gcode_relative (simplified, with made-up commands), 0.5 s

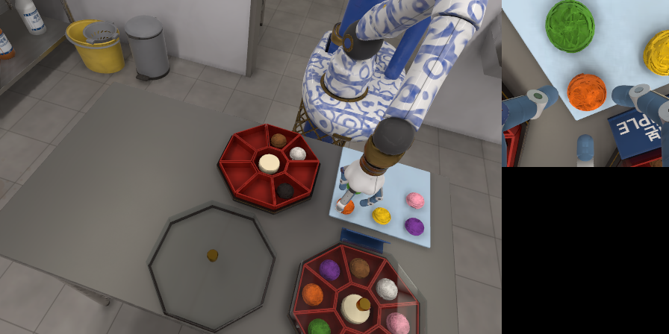R 475 77 58, 1 0 -100, 84 54 1, 59, tips 0 -38 147, 32 18 146, -33 19 146. Base. Camera 937 -99 757, -55 -11 -83, -30 95 7

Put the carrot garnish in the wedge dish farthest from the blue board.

G91 G1 X-1.8 Y2.6 Z-26.6 A0.4 B0.2 C-0.5 S53.2
M100 (thumb) 0.0 2.5 -1.0
M100 (index) -3.7 -1.0 -1.7
M100 (middle) 2.7 -1.9 -1.7
